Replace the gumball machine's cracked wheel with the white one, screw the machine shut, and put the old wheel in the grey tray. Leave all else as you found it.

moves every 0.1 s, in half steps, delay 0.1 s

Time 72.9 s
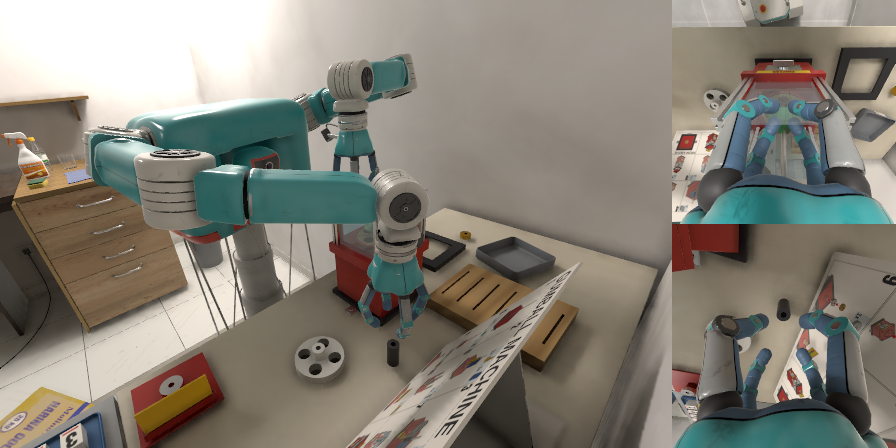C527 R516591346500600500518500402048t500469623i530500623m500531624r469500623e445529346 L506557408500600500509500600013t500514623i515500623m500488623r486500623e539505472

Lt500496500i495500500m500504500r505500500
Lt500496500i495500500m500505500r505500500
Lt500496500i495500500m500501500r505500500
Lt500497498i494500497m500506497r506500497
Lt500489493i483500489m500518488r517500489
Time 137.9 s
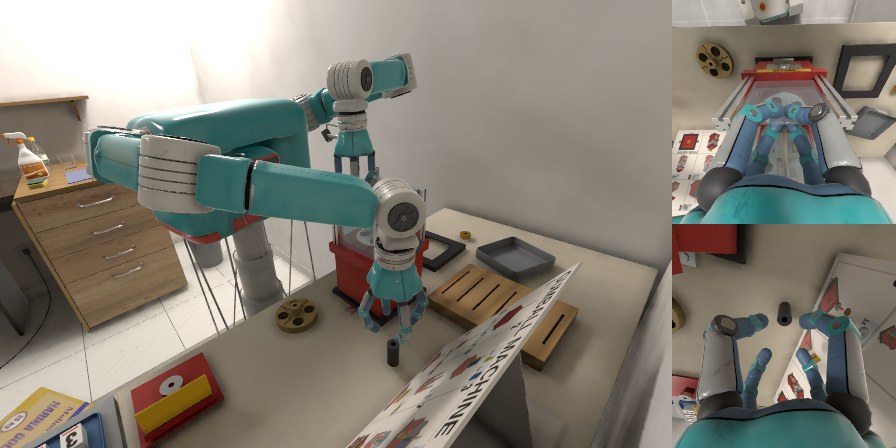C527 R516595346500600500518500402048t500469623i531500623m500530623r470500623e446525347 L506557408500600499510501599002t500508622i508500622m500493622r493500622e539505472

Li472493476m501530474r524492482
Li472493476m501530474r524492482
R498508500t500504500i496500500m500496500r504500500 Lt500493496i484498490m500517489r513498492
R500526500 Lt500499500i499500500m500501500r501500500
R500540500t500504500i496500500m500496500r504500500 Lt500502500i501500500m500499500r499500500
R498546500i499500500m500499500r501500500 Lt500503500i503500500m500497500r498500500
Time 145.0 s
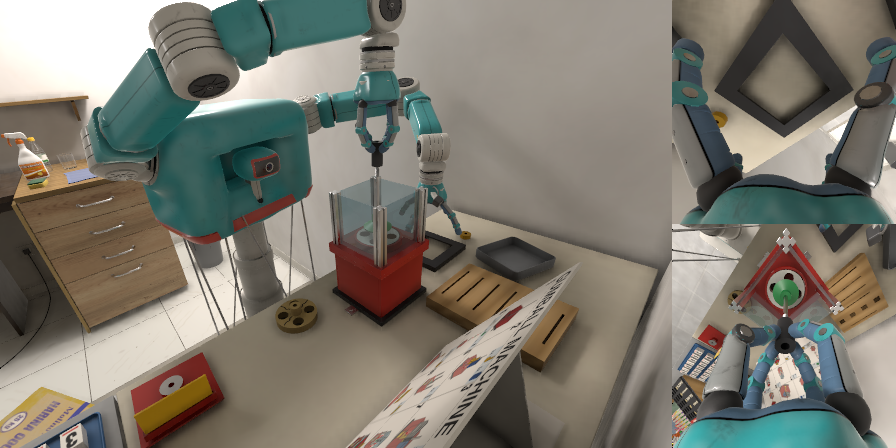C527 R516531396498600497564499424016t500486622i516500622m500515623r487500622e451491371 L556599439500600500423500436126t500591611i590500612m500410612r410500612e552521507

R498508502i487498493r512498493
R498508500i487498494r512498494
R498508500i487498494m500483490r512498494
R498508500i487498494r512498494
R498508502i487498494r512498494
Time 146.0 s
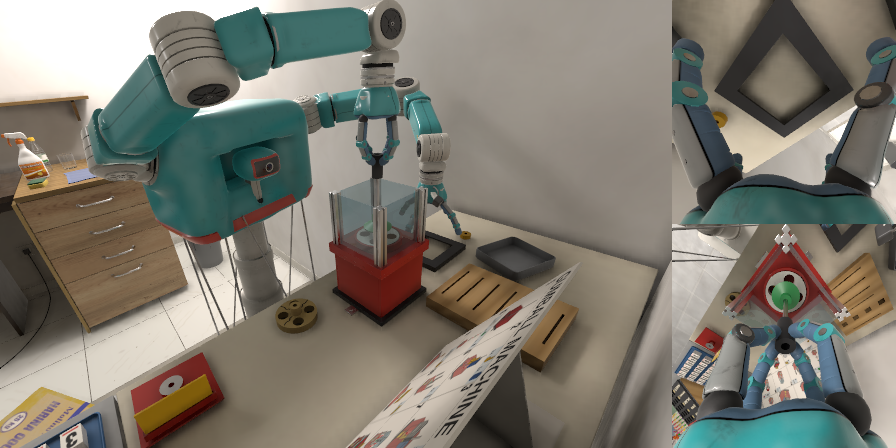C527 R516537396498600498564499424015t500486622i516500622m500515623r487500622e451493369 L556599439500600500423500436126t500591611i590500612m500410612r410500612e552521507

Ri487498494r512498494
R498500502i487498494r512498494
R498518502i487498494r512498494
R498540502i487498493r512498494
R498560500i487498493r512498494
R496570502i487498493r512498494
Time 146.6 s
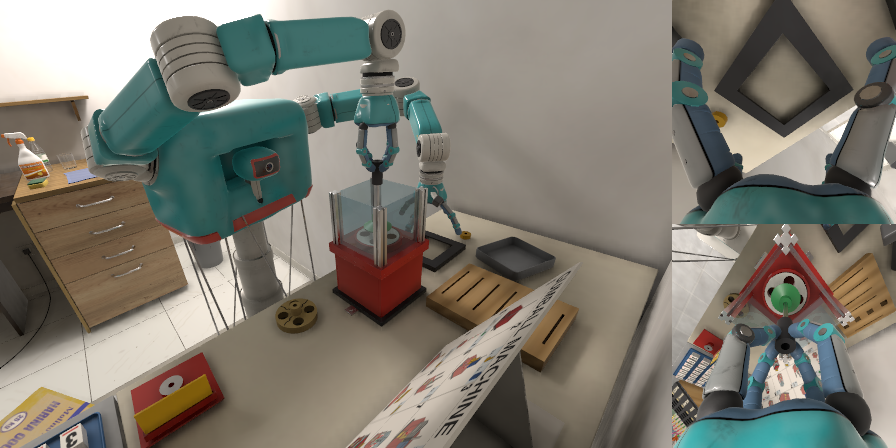C527 R516543396498600497564499424015t500486622i516500622m500515623r487500622e452497367 L556599439500600500423500436126t500591611i590500612m500410612r410500612e552521507

R496560502i487498494r512498494
R498542502i487498494r512498494
R498526502i487498494r512498494
R498516502i487498493r512498494
R498508502i487498493r512498494
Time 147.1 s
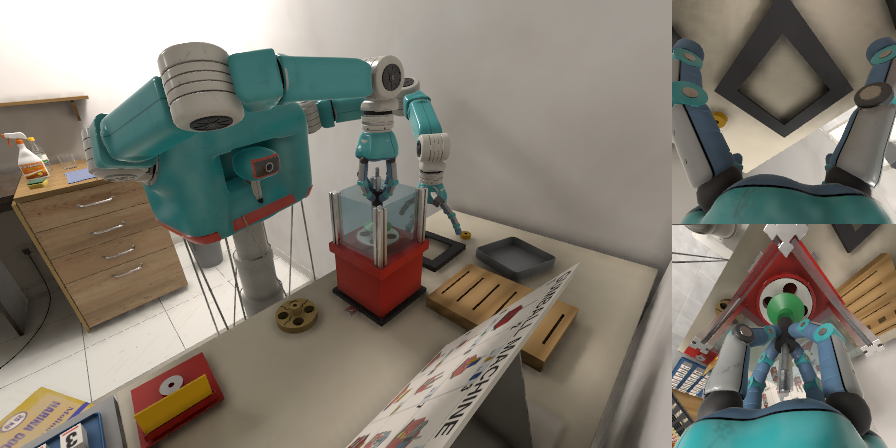C527 R516557396498600497564499423015t500486622i516500622m500515623r487500622e453502364 L556599439500600500423500436126t500591611i590500612m500410612r410500612e552521507

Ri487498493r512498494
Ri488498494m500482490r512498494
Ri488498494r512498494
Rt500509495i491498496m500486493r509498496 L498500500
Rt500503499i497499499m500495498r503499499 L498516500
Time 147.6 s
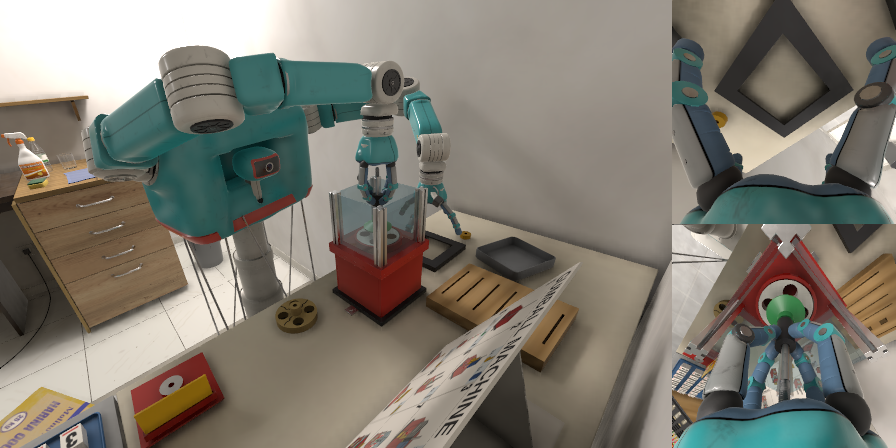C527 R516558396498600498564499423015t500486622i516500622m500515623r487500622e453502364 L556599439500600500423500436126t500591611i590500612m500410612r410500612e552521507

Rt500499500i501500500m500501500r499500500 L498536500
Rt500498500i502500500m500502500r498500500 L500548500500498500500
Rt500497500i503500500m500503500r497500500 L500550500
Rt500496500i504500500m500504500r496500500 L498548500
Rt500493500i507500500m500507500r492500500 L498544502
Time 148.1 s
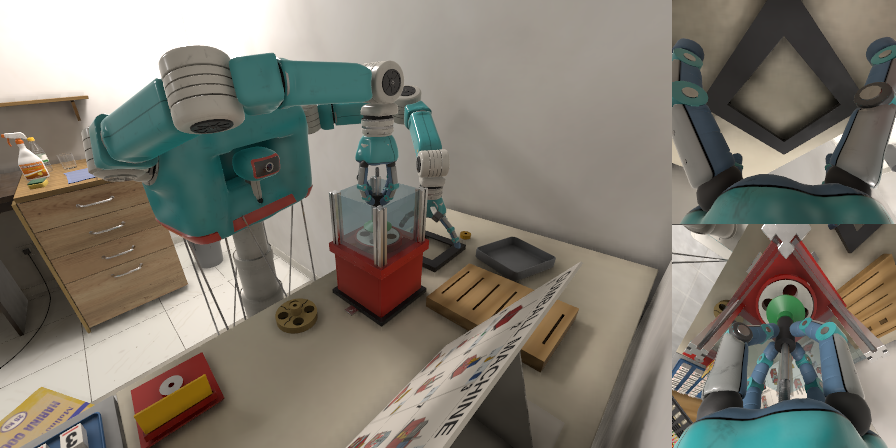C527 R516558396498600498564499424021t500483623i519500622m500518623r484500623e453502364 L556611438499600500424500435126t500591611i590500612m500410612r410500612e552526505

Rt500493500i505500500 L500538502
R498494500i504500501 L500530502
R498478500r497500501 L498518500
R498456500 L498504500
R498432502
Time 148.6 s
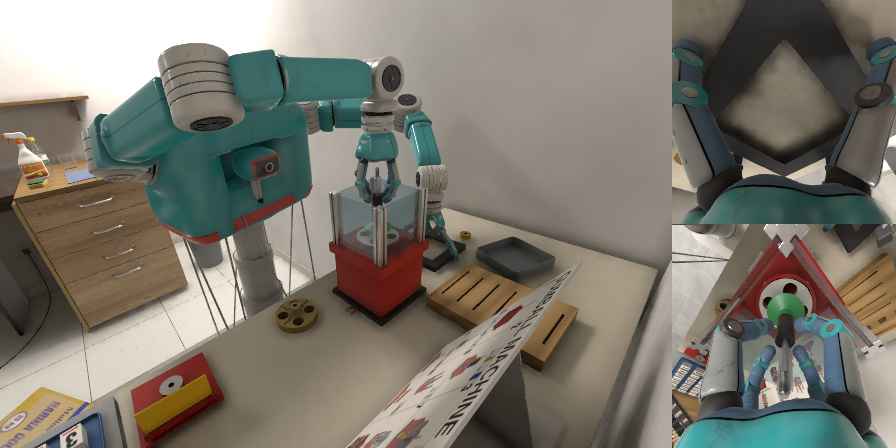C527 R516555396498600498564499424035t500476623i525500623m500524623r476500623e453502364 L556619438499600500424500435126t500591611i590500612m500410612r410500612e552532503

R498418502r499500500
R498422502
R498438500
R500464500
R500486502
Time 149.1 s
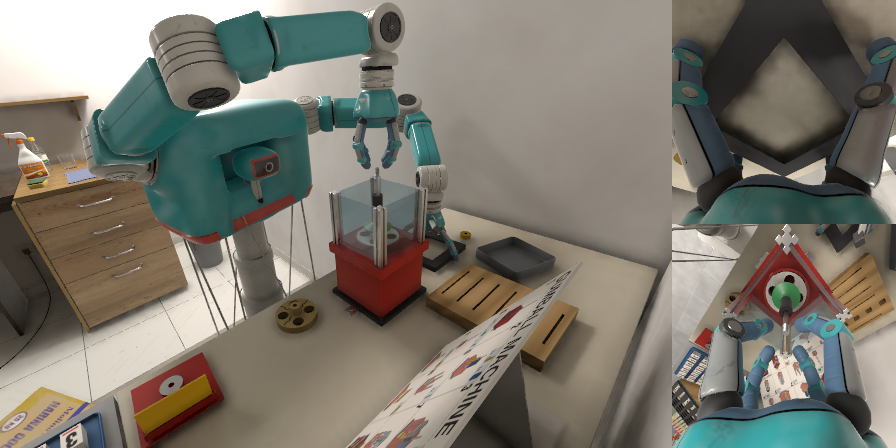C527 R516537396498600498564499424036t500476623i525500623m500524623r475500623e451494368 L556619438500600500424500435126t500591611i590500612m500410612r410500612e552532503

hold
hold
Lt500496503i496500503m500504503r504500503
Lt500488508i488500508m500512508r512500508
Lt500488508i488500508m500512508r512500508
Lt500489507i490500507m500510507r511500507
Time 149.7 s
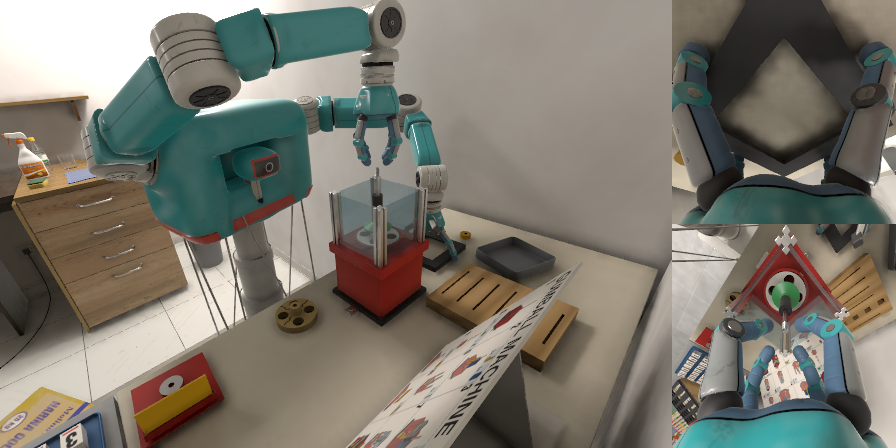C527 R516537396498600498564499424036t500476623i525500623m500524623r475500623e451493369 L556619438500600500424500435126t500584616i585500616m500415615r414500615e552532503

Lt500499500i494500503m500507503r508500504
Lt500492504i481500508m500520508r520500508
Lt500483506i469500510m500532510r532500510
Lt500482507i468500510r532500510
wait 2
R475498486500504500500t500495501i505500500m500505500r495500500e478486473 L498484502
R448496469500508498500 L498464502i470500509
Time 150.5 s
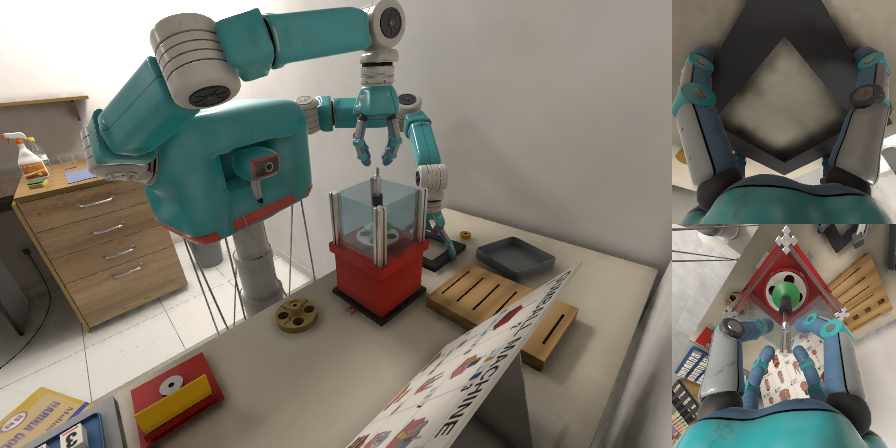C527 R516537396498600498564499424036t500476623i525500623m500524623r475500623e452493369 L556619438500600500424500435126t500583616i583500617m500417616r417500616e552532503

R421494451500510498500 L496436496
R404498440502514500500t500498500 L492414495
R398504436502516500500 L487396491
R396512435500516500500 L483384485e494436502
R398524436500516498500 L481380483
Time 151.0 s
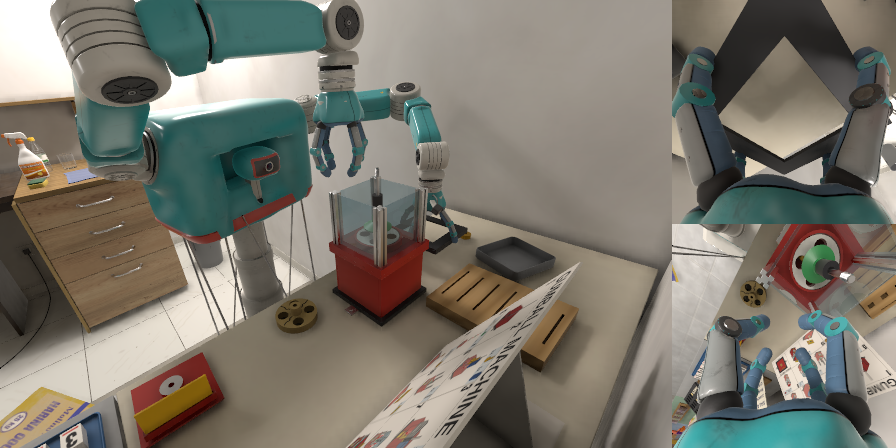C527 R493538381499600498555499416045t500471623i530500623m500529623r470500623e428490345 L555598437500600500424500435126t500583616i583500617m500417617r417500616e552519506

R400536438502516500500e398510438 L479380483
R404550442500516500500 L479380483
R410562446500516502500 L481380481
R414570447500516502500 L481382481
R417572449500516500500 L481382483500502500500
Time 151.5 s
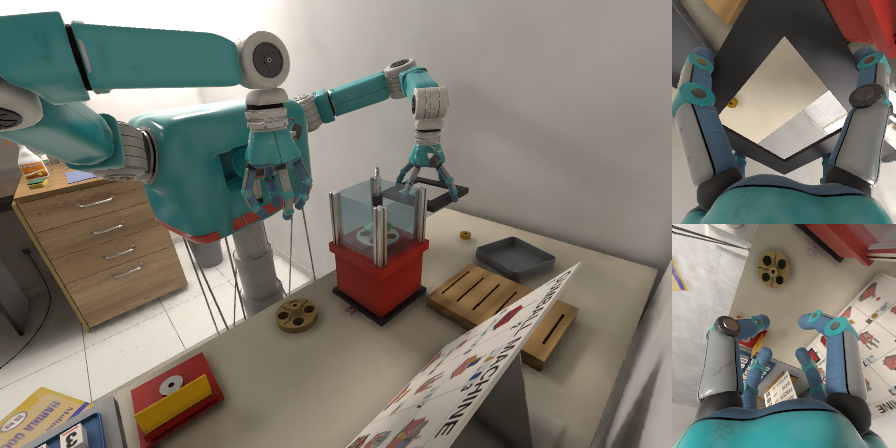C527 R468551365500600499541499409046t500471623i530500623m500529623r470500623e402496331 L550567432500600500424500435126t500583616i583500617m500417617r417500616e549504504

R419574451500516500500 L481382483
R417574449500516500500 L479382483e477448477
R417572449502516500500e407528494 L475384478e472446472
R417572449502516500500e410524502 L468390470
R419574449500514500500 L449418451
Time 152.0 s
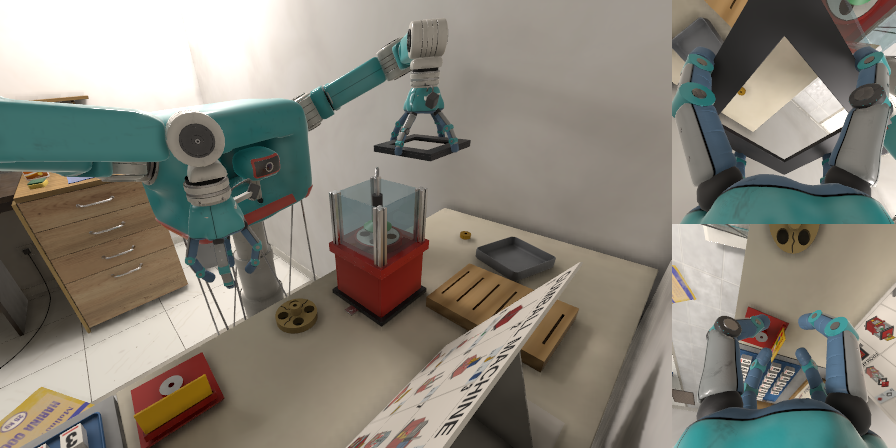C527 R448570352500600500528500404046t500471623i530500623m500529623r470500623e382503327 L545539427500600500423500436126t500583616i583500617m500417617r417500616e544493499

R419574449500514500500 L432450432
R419572449500516500500 L421482419
R423568453500514500500 L417506417500500496500
R440552464500512500500 L419524421499500492500
R458534477500508500500 L425536427497502490500
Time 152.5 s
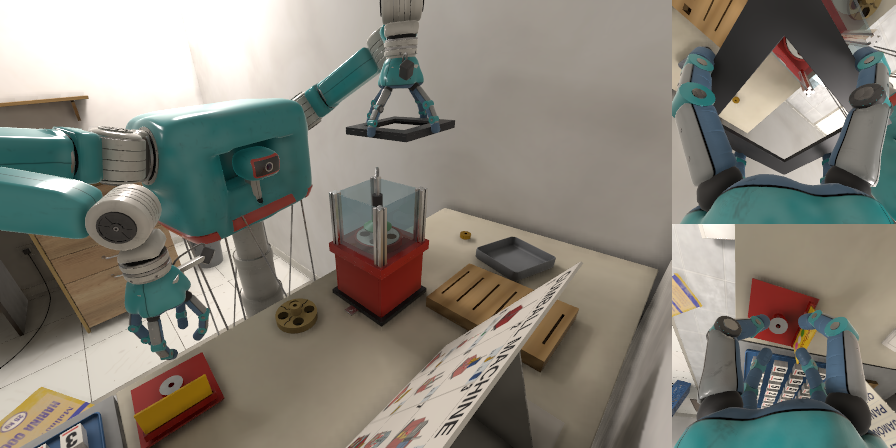C527 R425592337500600500513500401046t500471623i530500623m500529623r470500623e358510331 L525529407502600500423501436126t500583616i583500617m500417617r417500616e533487475

R479516487 L442542446497502492500
R494504496 L462546464498500494500e482510463
L483550485e495512480
L494552496
R500496502 L498548500
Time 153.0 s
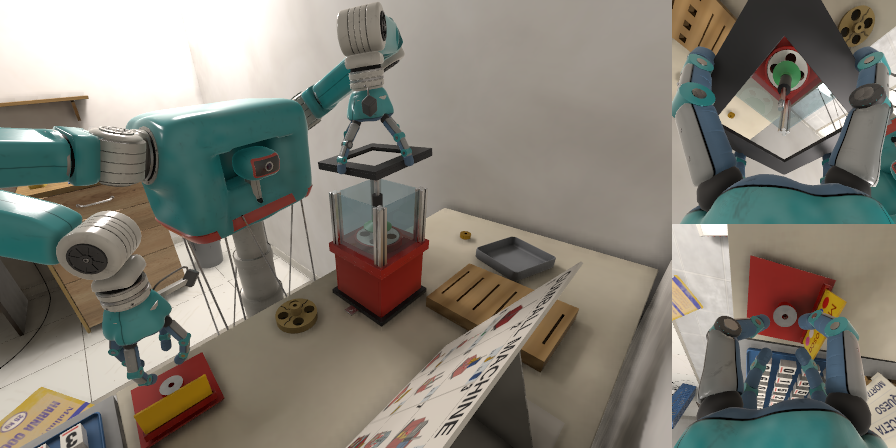C527 R421595335500600500511500401046t500471623i530500623m500529623r470500623e356510332 L514542396507600500423505436126t500583616i583500617m500417617r417500616e529491466

L498540502
L500522502
hold
hold
hold
